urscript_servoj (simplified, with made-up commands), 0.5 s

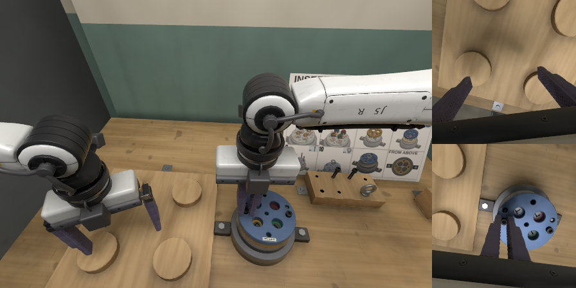R joints 99 24 -97 112 -84 84 -95, 376 -54 105, 0 0 -100, 1 -100 0, 12. L joints 99 56 -105 133 -91 81 -81, 326 203 71, 0 0 -100, 38 -92 0, 128. Torso joints 385. Base. Camera 152 3 501, 73 3 -68, 3 -100 0
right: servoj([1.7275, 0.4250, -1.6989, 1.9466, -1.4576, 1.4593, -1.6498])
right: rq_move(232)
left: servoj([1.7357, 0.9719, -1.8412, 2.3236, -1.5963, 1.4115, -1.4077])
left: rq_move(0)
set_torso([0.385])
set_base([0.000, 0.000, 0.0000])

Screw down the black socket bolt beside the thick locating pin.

right: servoj([1.7615, 0.4259, -1.7396, 1.9482, -1.4395, 1.4196, -0.4688])
right: rq_move(255)
left: servoj([1.7334, 0.9706, -1.8427, 2.3224, -1.5993, 1.4098, -1.4071])
set_torso([0.386])
set_base([0.000, 0.000, -0.0004])
